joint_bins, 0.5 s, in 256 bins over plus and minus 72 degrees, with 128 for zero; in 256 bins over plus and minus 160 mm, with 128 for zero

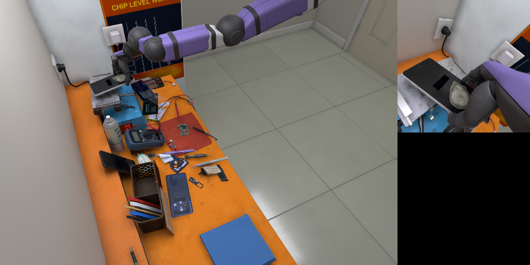R joints 4 65 30 67 -53 5, 701 -223 210, 15 0 -99, 25 -97 3, 68, tips 15 6 123, 21 90 123, 4 88 123, -12 86 120, -27 84 106. Torso joints 245. Base. Camera 809 706 877, -29 -60 -74, -90 43 0

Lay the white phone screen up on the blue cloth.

114 126 139 130 123 115 147 128 128 128 128 128 128 128 128 128 128 128 128 128 128 128 128 128 128 128
